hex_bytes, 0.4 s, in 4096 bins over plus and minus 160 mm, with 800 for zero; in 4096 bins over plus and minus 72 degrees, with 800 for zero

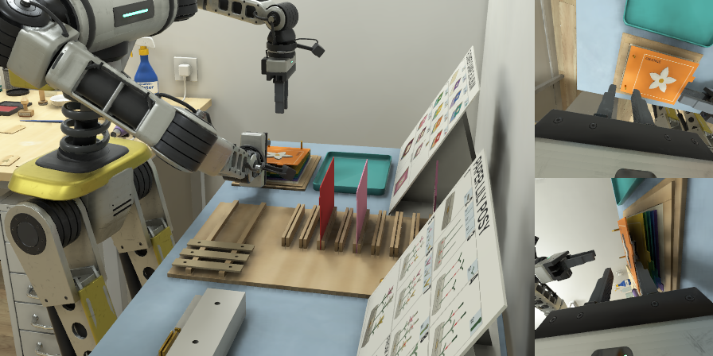R -14 529 1498, 23 22 95, -5 98 -21, 39. L 27 459 1641, -1 100 0, -23 0 -97, 28. Base. Camera 585, -1 36 93, 100 1 0

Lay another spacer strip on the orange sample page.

7C68226CB800800800A42800800800800800800BED800800800
